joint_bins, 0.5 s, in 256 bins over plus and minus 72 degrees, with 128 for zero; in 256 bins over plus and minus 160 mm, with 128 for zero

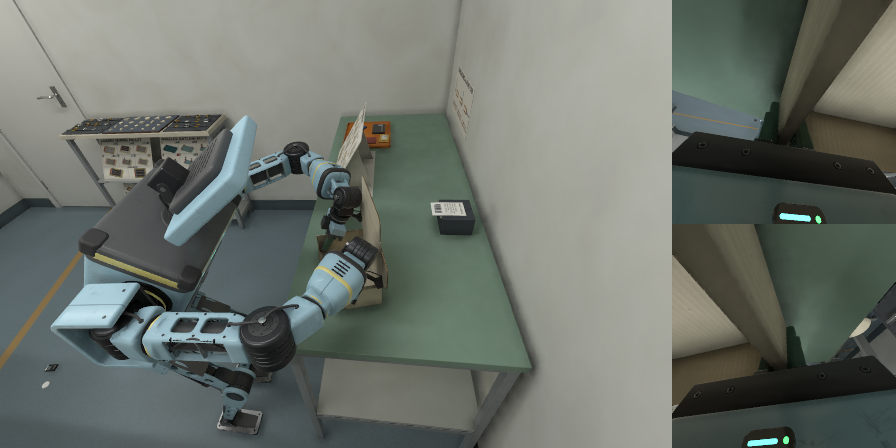R joints 128 8 -96 70 -68 102 -130, 509 -39 30, -39 -10 -92, 21 -98 2, 9. L joints 129 43 -96 99 -63 96 -111, 454 203 36, -42 -10 -90, 22 -98 0, 15. Torso joints 289. Base. Camera 622 -586 802, -12 76 -64, 99 8 -8

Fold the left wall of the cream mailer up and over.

128 128 128 127 128 128 128 14 126 125 125 127 124 129 130 31 128 128 128 128
